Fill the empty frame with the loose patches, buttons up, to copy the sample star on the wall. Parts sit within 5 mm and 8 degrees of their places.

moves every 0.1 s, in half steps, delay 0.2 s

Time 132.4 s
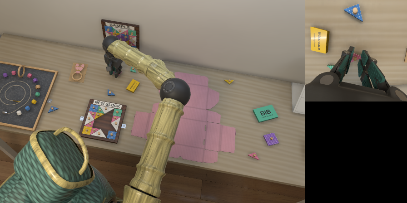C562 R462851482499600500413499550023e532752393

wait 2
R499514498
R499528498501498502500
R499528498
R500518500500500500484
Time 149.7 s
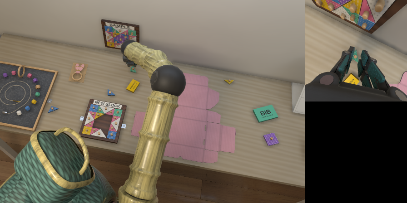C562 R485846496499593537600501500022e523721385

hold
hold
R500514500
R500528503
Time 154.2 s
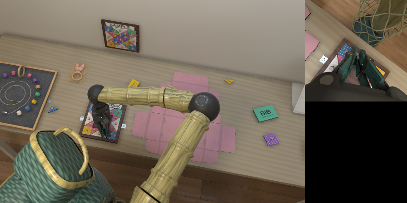C562 R455851394506593463402499482010e560756381

R499510498
R499508496
R501506494
R501504494
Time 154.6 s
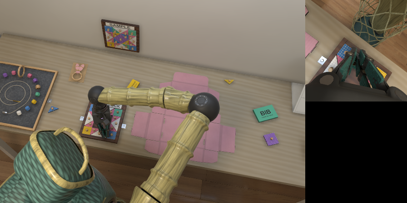C562 R455853394506593463402499482010e559757381

hold
hold
hold
R500500500500498500510
R500500500500498500505
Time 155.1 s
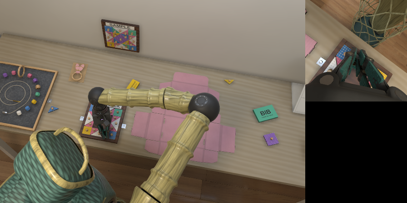C562 R455854393506593463402499482010e560757381

hold
hold
R500486500500502500500
R500464500e507484492
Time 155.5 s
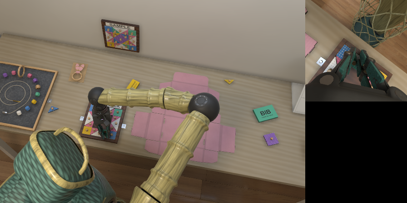C562 R455854393506593463402499481016e560757381

R520446510500510500506e528474477
R553436528500524500500e554466455
R585446545500540500500e575470437
R601470553498556501500e584486428
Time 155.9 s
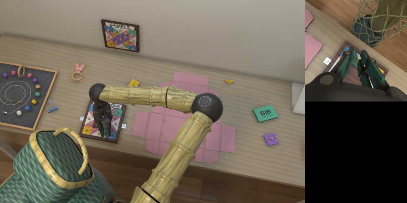C562 R460843396503593463400499490022e566752376

R610490558498566501500e588500423
R611498560500568500500e580506424
R612502562499570498500e572504425
R613500559499570498500e564502425
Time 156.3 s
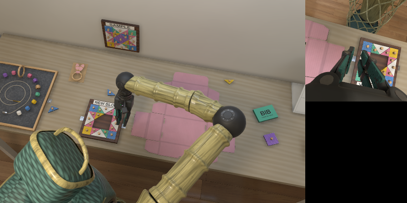C562 R483839408486593465406499535022e584750360

R614500560502568499500e558500427
R612500562502568499500e552504432
R613500563502568499500e544504438
R613500563500568500500e535504447
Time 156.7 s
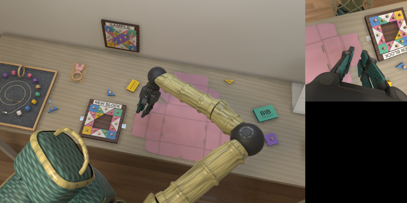C562 R508839421470592476436499577022e596751344

R613500563500570500500e531500450
R613498563502570499500e525500457
R613500563500568497500e518494464
R615500565500568497500e514498472
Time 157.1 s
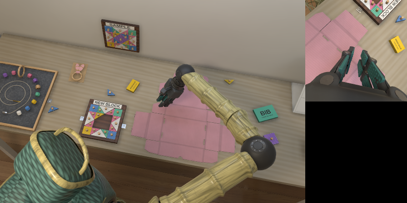C562 R532839435462592493483500598022e603752334

R612500564502568499500
R613502563502570499500
R613500563502570499500
R613498563500568497500e498494501
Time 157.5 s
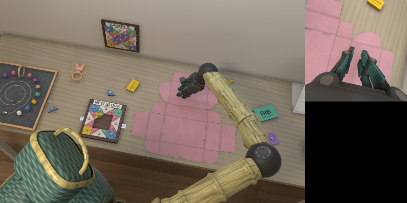C562 R558839449463592512534501594022e606751329

R613498563500568497500
R616500564500570497500
R616498564502570499500e485490526
R616498564502570496500e481494531
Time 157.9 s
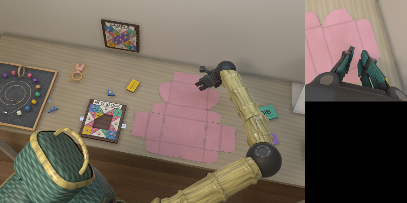C562 R583840462474592528576502566022e604750331

R615502562502568496500
R613506563500566497500
R599518557500558497500
R575534544500542497500
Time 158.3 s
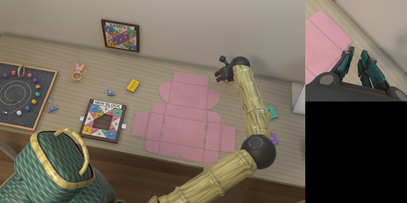C562 R609840475490592537598502521022e599750339

R546542528502524496500
R519540513502510496500
R501528504e499518506
R492514503
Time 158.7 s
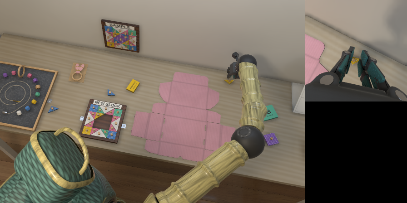C562 R621848481499592538600501500022e595756348

hold
hold
R499498498500500500500
R499506498
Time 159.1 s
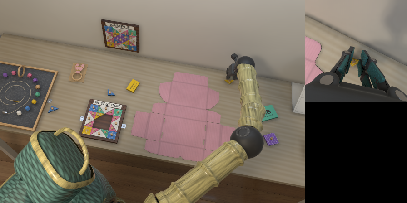C562 R620850481500592539600500500022e595757348

R500520500
R498526501
R498522501
R499514498500500500485
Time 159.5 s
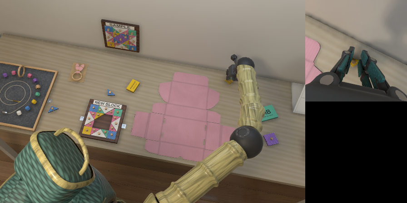C562 R620853481500592539600501500022e595759348

hold
R499500498
hold
hold
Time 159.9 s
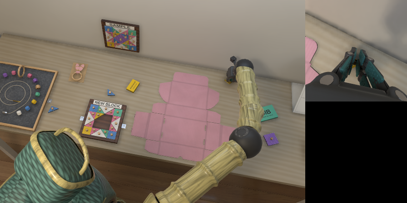C562 R620855481499592538600501500011e595760349

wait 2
R497476500
R492450496
R465430483499496498500e508444474
R433430470497494500500e512432462
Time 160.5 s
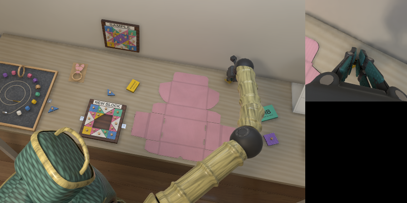C562 R620850481500592539600501500011e595757347

R406450460498492501500
R390476452498488501500
R382494448498486501500
R379498447498486501500e500452470
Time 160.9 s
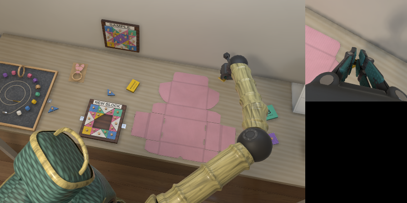C562 R602840473498592538600500506011e597741339

R378500445498486501500e499460476
R381500446500486503500
R381500446500486503500
R379502447498486501500
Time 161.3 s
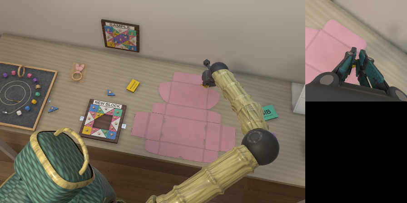C562 R577839461494592538599500515011e597731334

R378500448498488501500e475456503
R378500448498488501500e475460506
R381500446498486501500e471460511
R382500448498486501500e465458516
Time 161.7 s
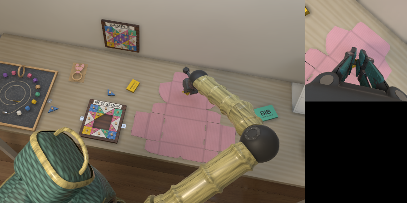C562 R551839450491592538597500524011e591720334

R379500447498486501500e458458521
R381500449498486501500e453458524
R382500448498486501500e448458528
R382500448498488501500e444458531
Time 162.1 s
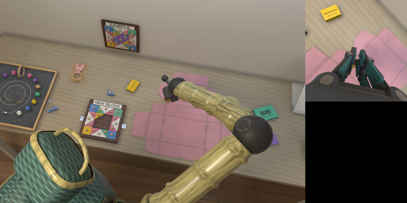C562 R525839439487592536594500534011e582710338

R381500446500488500500e439462535
R382500448500486500500
R382502448498486501500
R382500448498486501500e437478536
